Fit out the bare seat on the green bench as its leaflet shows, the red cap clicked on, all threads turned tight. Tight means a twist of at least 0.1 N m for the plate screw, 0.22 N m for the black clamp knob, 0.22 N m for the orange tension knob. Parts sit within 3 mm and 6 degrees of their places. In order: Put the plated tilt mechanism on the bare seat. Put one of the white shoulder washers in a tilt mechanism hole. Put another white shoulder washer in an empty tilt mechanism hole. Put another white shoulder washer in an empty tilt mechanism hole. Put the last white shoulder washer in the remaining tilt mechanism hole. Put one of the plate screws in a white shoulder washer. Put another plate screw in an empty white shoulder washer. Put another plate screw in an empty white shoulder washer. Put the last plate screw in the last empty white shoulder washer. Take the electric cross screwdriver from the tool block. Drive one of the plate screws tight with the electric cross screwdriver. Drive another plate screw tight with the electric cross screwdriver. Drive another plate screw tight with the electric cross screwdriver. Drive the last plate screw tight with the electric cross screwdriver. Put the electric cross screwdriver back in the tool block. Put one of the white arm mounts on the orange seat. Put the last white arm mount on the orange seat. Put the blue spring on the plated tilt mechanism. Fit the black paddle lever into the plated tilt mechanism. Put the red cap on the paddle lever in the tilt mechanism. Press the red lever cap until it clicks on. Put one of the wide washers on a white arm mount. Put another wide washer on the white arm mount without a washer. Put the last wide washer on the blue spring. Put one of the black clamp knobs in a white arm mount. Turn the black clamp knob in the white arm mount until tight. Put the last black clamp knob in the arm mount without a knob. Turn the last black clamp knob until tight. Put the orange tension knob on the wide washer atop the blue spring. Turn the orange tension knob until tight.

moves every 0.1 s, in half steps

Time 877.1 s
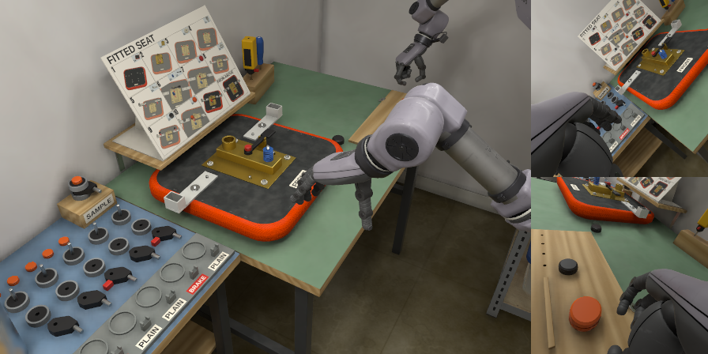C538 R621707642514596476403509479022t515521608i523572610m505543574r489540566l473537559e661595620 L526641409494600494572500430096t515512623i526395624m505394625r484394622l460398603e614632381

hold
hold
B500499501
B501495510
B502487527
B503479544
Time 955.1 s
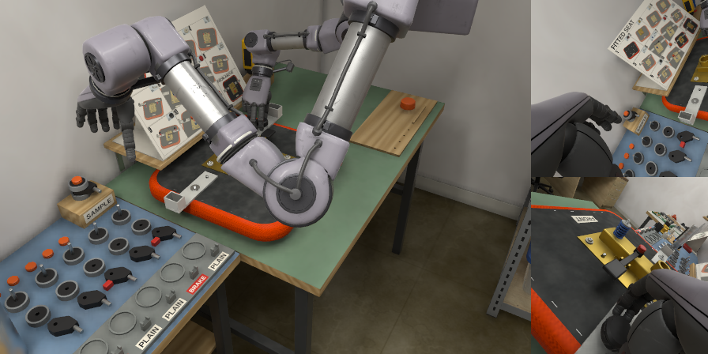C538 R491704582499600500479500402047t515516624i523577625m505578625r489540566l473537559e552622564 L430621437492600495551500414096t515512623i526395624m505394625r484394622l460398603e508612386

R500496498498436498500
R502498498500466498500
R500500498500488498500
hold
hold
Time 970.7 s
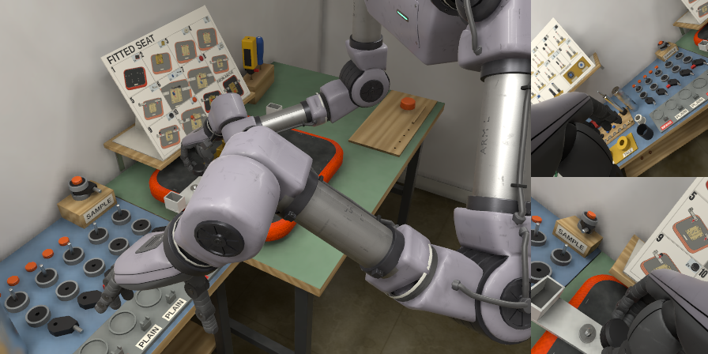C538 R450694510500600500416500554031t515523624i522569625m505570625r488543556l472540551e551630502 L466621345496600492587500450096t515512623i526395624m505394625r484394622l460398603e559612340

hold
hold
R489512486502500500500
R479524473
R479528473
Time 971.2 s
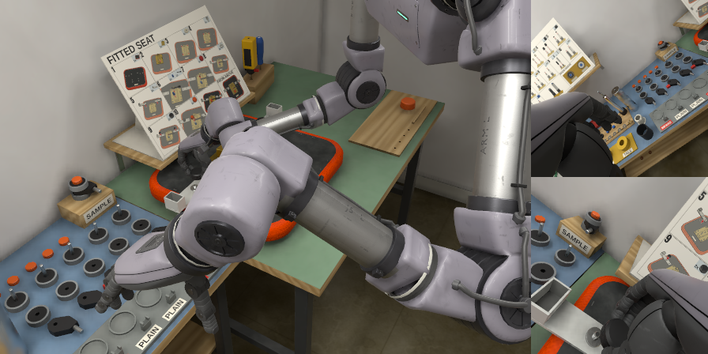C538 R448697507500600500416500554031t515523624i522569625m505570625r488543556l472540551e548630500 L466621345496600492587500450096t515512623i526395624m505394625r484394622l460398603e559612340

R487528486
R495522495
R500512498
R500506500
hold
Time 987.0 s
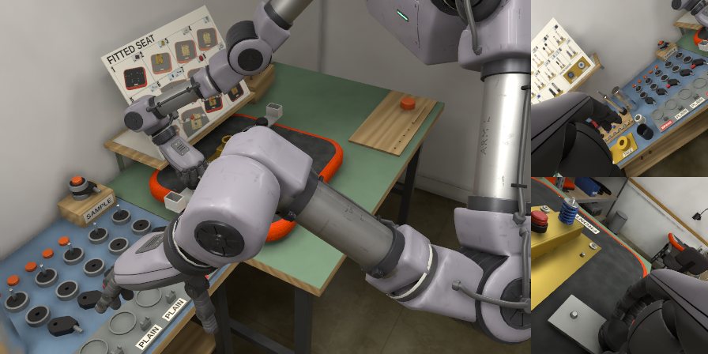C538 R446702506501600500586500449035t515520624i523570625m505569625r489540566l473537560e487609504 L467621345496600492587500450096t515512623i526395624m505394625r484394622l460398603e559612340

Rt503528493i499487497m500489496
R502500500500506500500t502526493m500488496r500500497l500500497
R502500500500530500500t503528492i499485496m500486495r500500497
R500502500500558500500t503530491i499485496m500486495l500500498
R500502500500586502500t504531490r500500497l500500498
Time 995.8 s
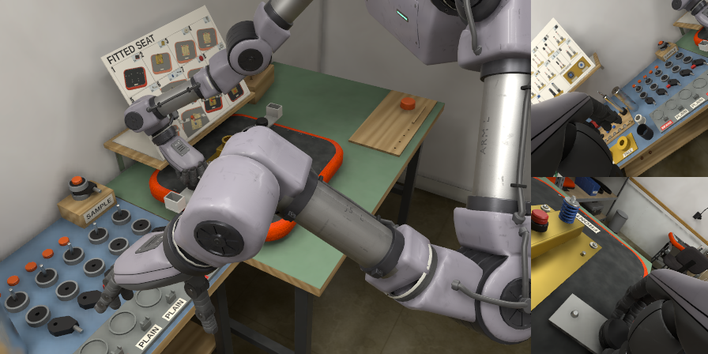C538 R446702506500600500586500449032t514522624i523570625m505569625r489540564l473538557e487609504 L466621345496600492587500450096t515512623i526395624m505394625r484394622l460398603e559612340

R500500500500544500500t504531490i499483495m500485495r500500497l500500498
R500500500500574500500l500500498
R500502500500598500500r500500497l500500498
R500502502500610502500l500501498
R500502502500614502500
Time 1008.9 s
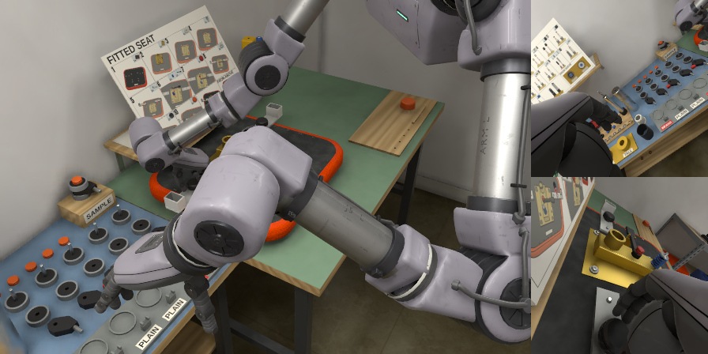C538 R446703506500600500581500558046t515516624i523578626m505577626r489540565l473538559e496614489 L466621345496600492587500450096t515512623i526395624m505394625r484394622l460398603e559612340

R502502500500428500500r500500501
R502502500500402500500
R500502500500388500500
R500502500500386500500
R500500502500382502500
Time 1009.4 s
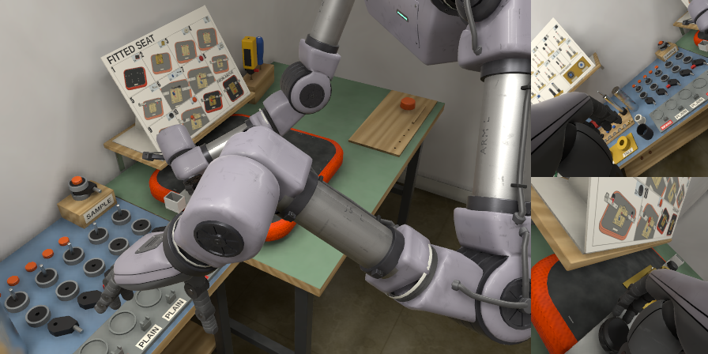C538 R446703506501600500507500600046t515516624i523578626m505577626r489540566l473538559e520626488 L466621345496600493587500450096t515512623i526395624m505394625r484394622l460398603e559612340

R502500502500384502500
R502500500500384502500
R498500500498384502500
R498500500498388502500
R500498502498396502500
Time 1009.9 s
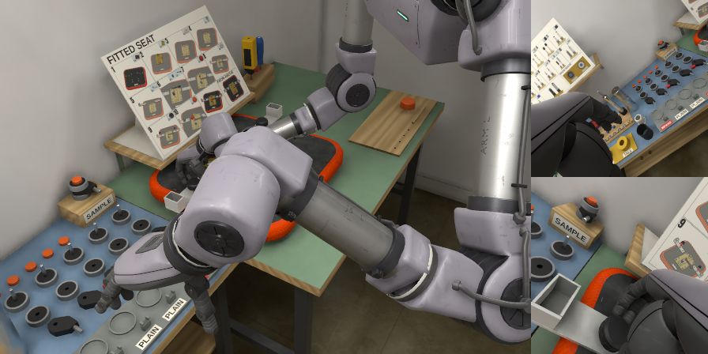C538 R446703506502600501416501555046t515516624i523578626m505577626r489540566l473538559e544630499 L467621345496600493587500450096t515512623i526395624m505394625r484394622l460398603e559612340

R500498500498398502500
R498498502498402502500
R498498502498402500500
R498498500498400500500
R498498498496398501500
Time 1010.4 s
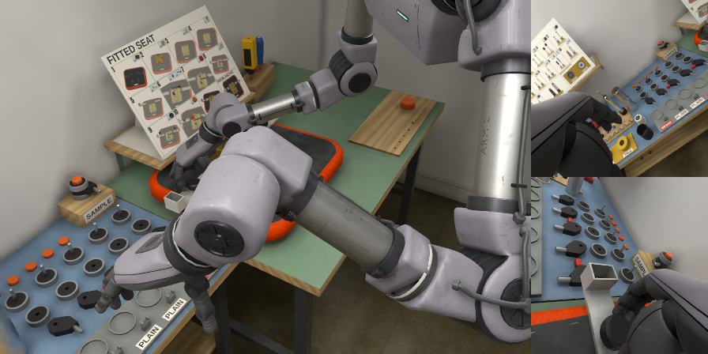C538 R447703506501600502406501467046t515516624i523578626m505577626r489540566l473538559e545629516 L466621345496600493587500450096t515512623i526395624m505394625r484394622l460398603e559612340

R498498498496394499500
R496496501498390498500
R496496499498384498500
R498496498496382499500
R498496498495384497500
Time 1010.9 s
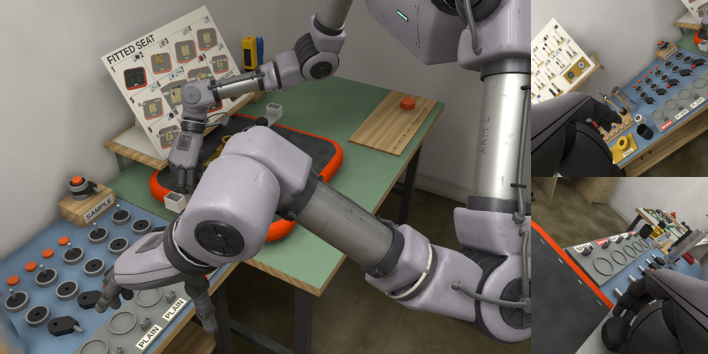C538 R446703506499600502479502402046t515516624i523578626m505577626r489540566l473538559e523625525 L466621345496600492587500450096t515512623i526395624m505394625r484394622l460398603e559612340

R498498500497384496500
R498498498500382498500
R499496496500384498500
R501496496499400496500
R502496498501420496500
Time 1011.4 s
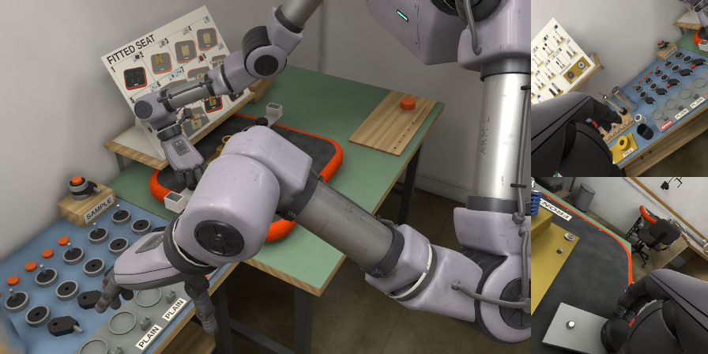C538 R446703506499600500573500431046t515516624i523578626m505577626r489540566l473538559e493613509 L466621345496600492587500450096t515512623i526395624m505394625r484394622l460398603e559612340

R500496500502450498500
R502496498502478498500
R500498500
hold
hold
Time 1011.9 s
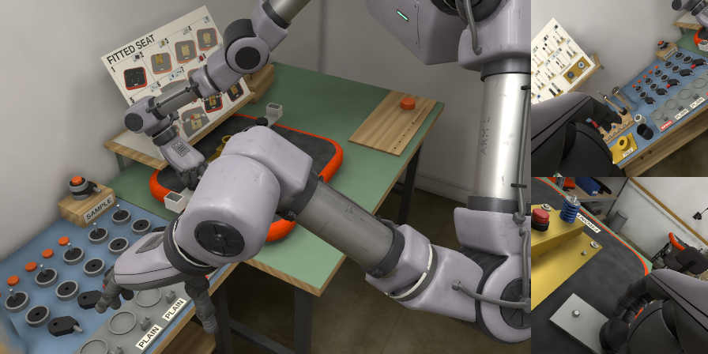C538 R446703506500600500586500449046t515516624i523578626m505577626r489540566l473538559e486608503 L466621345496600492587500450096t515512623i526395624m505394625r484394622l460398603e559612340

Ri500499500m500499500
Rt500504500i500496500m500496500
Rt500505500i499495500m500494500
Rt500505500i499494500m500494500
Rt500505500i499494500m500494500
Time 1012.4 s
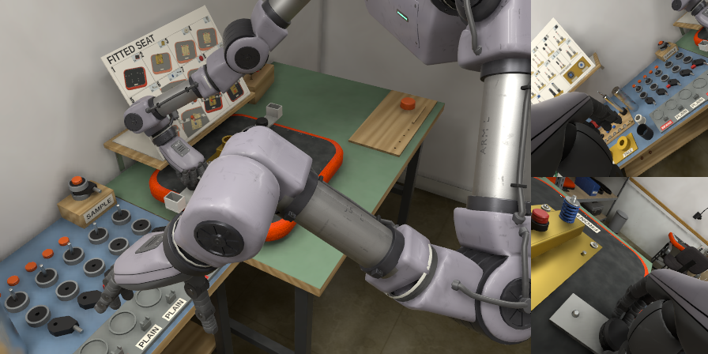C538 R446703506500600500586500449036t515520625i523572626m505571626r489540566l473538559e486608503 L466621345496600492587500450096t515512623i526395624m505394625r484394622l460398603e559612340

Rt500499500i499494500m500494500
Rt500501500i500498500m500499500
Rt501514497i500494498m500494497r500500498l500500499
Rt502527493i499489497m500490496r500500497l500500497
Rt503533489i499485495m500486494
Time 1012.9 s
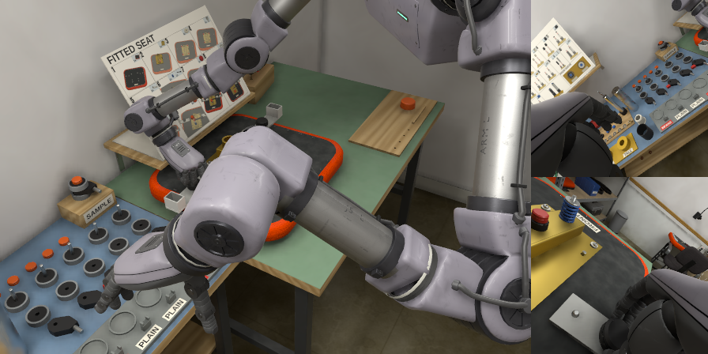C538 R446703506500600500586500449032t514522624i522569625m505569625r489540564l473538557e486608503 L466621345496600492587500450096t515512623i526395624m505394625r484394622l460398603e559612340

Rt504531490r500500497
R500500500500516500500t504532490i499483495m500485494r500500497l500500498
R500500500500542500500l500500498
R500500500500572502500r500500497l500500498
R500502502500598502500l500501498
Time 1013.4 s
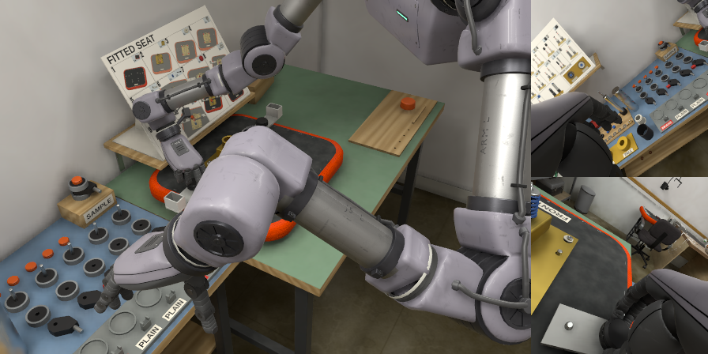C538 R446703506500600501561501421031t514522624i522569625m505568625r489540560l473538554e494614510 L466621345496600493587500450096t515512623i526395624m505394625r484394622l460398603e559612340

R500502502498610502500
R500500502498616500500r500501498l500501498
R500500502498614500500
R500502502500614502500
R500502502500614502500t506531489r500501498l500501499
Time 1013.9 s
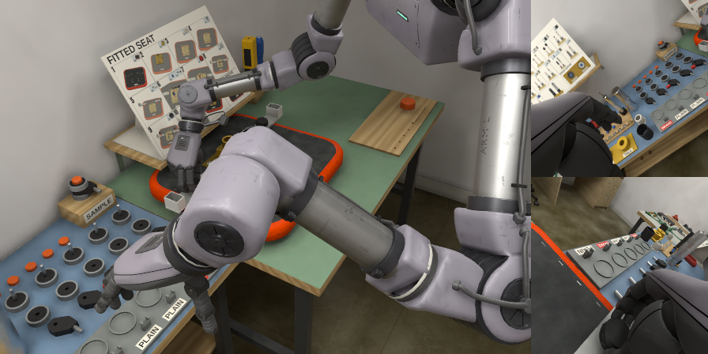C538 R446703506501600501461502408031t513522624i522569625m505568625r488541557l473539552e524625526 L466621345496600493587500450096t515512623i526395624m505394625r484394622l460398603e559612340

R501502504500616502500
R501502504501610504500
R503500504501604504500
R502500502502600502500
R502502502502598502500
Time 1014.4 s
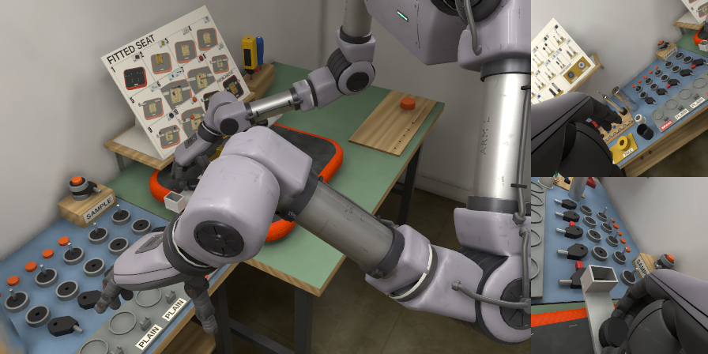C538 R446703506501600499402501482031t516523624i523570625m505569625r488542556l472540551e545629515 L466621345496600492587500450096t515512623i526395624m505394625r484394622l460398603e559612340

R502502502502594502500t503530490r500501500l500501499
R502500502504596501500
R502500500504600499500
R502502500504604499500
R502502502502610500500
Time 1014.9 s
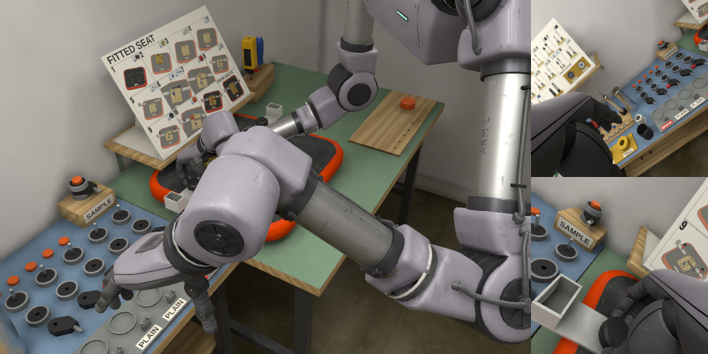C538 R446703506500600499426501568031t515523624i523570625m505569625r488543556l472541551e544630498 L466621345496600492587500450096t515512623i526395624m505394625r484394622l460398603e559612340

R502500502502614500500
R502500502504614499500
R502502502504614497500
R502502500502616498500
R504500501502596498500
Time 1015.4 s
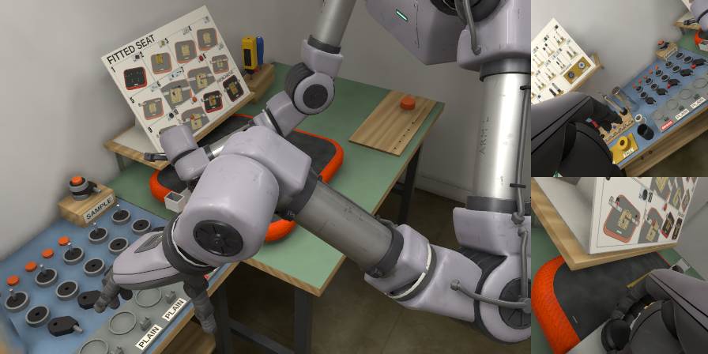C538 R445703507499600500521500598031t510523624i522567625m505570625r488543556l472541551e519626488 L466621345495600492587500450096t515512623i526395624m505394625r484394622l460398603e559612340

R508500501500564498500t511531490i499485496m500483494
R512500498500536498500
hold
hold
Rt512532490
hold
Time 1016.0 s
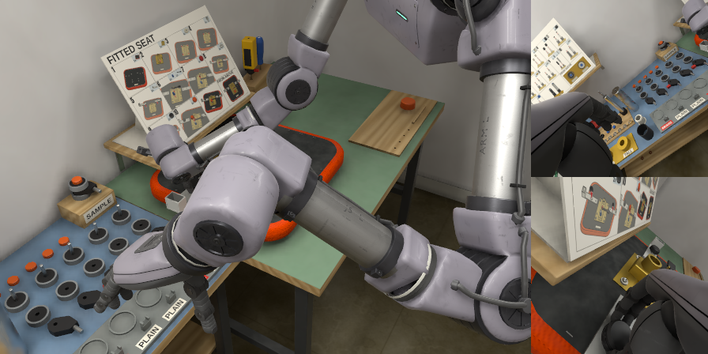C538 R446703506500600501541499591031t510522624i522567625m505570626r488543556l472541551e510622487 L466621345496600492587500450096t515512623i526395624m505394625r484394622l460398603e559612340

Rt513532489m500482493
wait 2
Rt513532489
Rt513531491i499487496m500483494
Rt506515497i499494498m500492497
Rt499500500i500501500m500499500
Rt499500500m500501500
Rt500500499i500501500
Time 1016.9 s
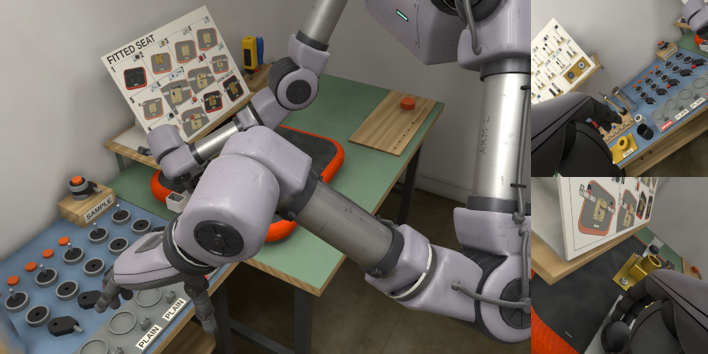C538 R447703506500600501542499591035t510520624i522568625m505571626r488543556l472541551e510622487 L466621345496600492587500450096t515512623i526395624m505394625r484394622l460398603e559612340

Rt500500499i500501500m500501500
Ri500501500m500502500
Rt501496500i501506500m500505500r500499501l500499501
Rt503495501i501509500m500507500r500499505l500499504
Rt504496501m500504500r500499505l500499504
Rt503499501i500503500r500499505l500499504
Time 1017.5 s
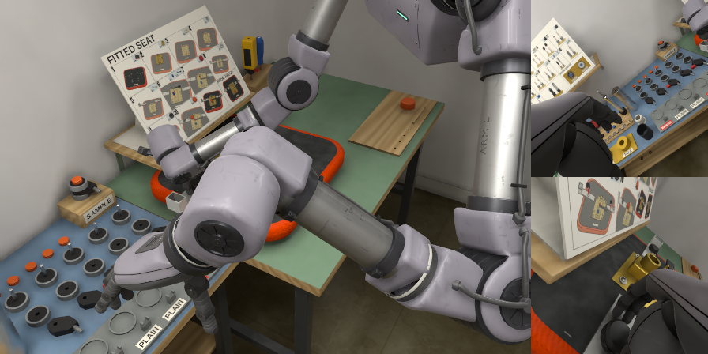C538 R447703506500600501542499591048t513515624i523577625m505577626r488542560l472540554e510622487 L466621345496600492587500450096t515512623i526395624m505394625r484394622l460398603e559612340

R498488500t502501500r500499505l500499504
R500468500t501502500r500499505l500499504
R512452512500502500500l500499503
R530444531500504500500r500499502l500499502
R548450553500504500500
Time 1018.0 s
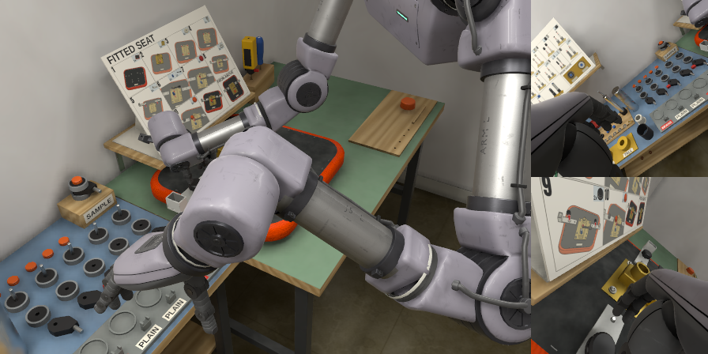C538 R449694509500600500543500590046t515516624i523578625m505577626r489540566l473538559e517625490 L466621345496600492587500450096t515512623i526395624m505394625r484394622l460398603e559612340

R560462567500506498500
R570474573500508498500
R570482577500508500500
R573488579502506500500
R572490577502506498500
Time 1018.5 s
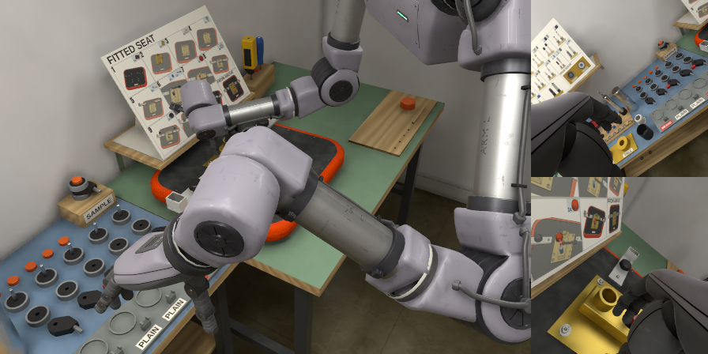C538 R468687529499600500549500587046t515516624i523578625m505577626r489540566l473538559e536630506 L466621345496600493587500450096t515512623i526395624m505394625r484394622l460398603e559612340

R570492575500508498500
R570496575500508500500
R572498577500508500500
R572500577500508498500
R570502577500508498500
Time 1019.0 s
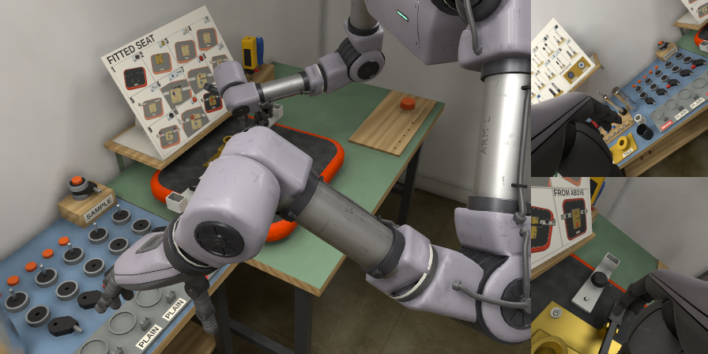C538 R487686549500600500555500584046t515516624i523578625m505577626r489540566l473538559e554626528 L467621345496600493587500450096t515512623i526395624m505394625r484394622l460398603e559612340

R570504575500508500500
R572508575500508500500
R570512575500508500500
R565518572500506500500
R557522561500506500500
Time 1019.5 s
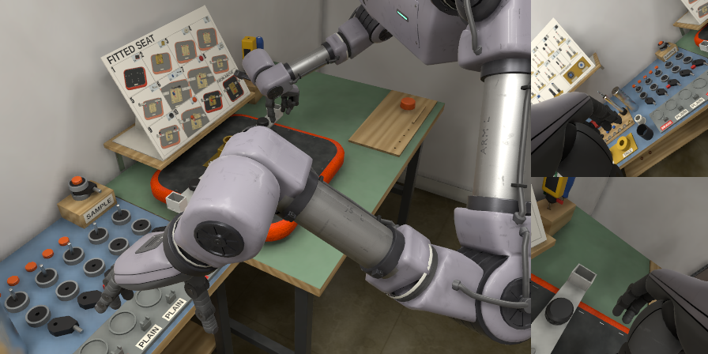C538 R506689569500600500560500580046t515516624i523578625m505577626r489540566l473538559e567611551 L466621345496600493587500450096t515512623i526395624m505394625r484394622l460398603e559612340

R544526545
R527528530500502498500
R513520514
R503508504
hold
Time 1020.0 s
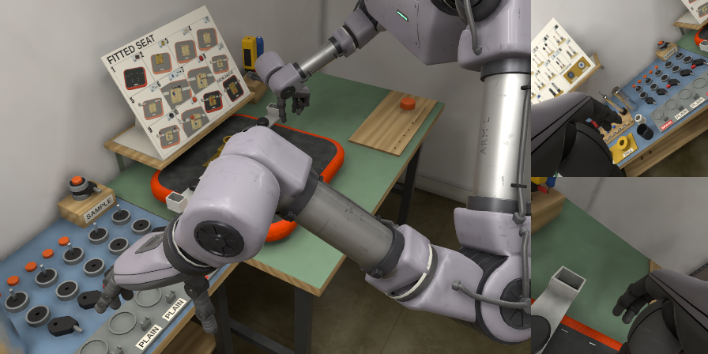C538 R513694576500600500562500578046t515516624i523578625m505577626r489540566l473538559e569607555 L466621345496600492587500450096t515512623i526395624m505394625r484394622l460398603e559612340

R500500500
hold
B496500500
B487502500
B474504500
B461505501
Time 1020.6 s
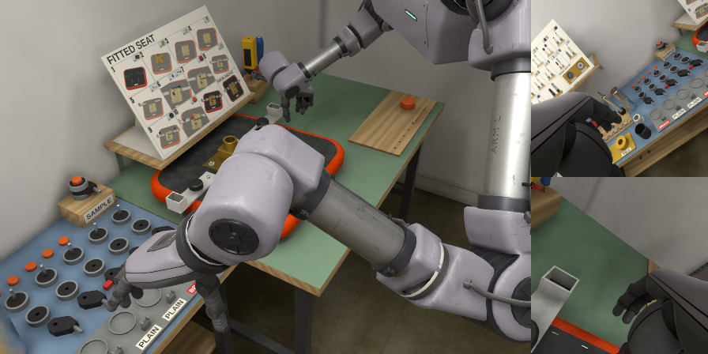C538 R517694576500600500562500578046t515516624i523578625m505577626r489540566l473538559e574608555 L471621345496600492587500450096t515512623i526395624m505394625r484394622l460398603e564612340

B450506502
B443508502
B439509501
B437509501
B438508502
